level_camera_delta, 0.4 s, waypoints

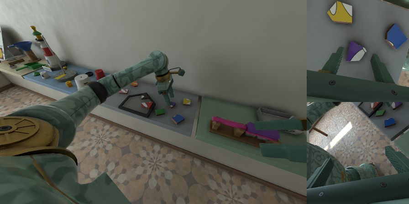R 231 207 120, -75 57 35, 62 39 68, 110. L 91 391 440, 33 93 -13, -35 -1 -94, 58. Camera 436, 0 68 73, 100 0 0

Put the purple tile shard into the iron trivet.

R500500500 L512526495501502500500
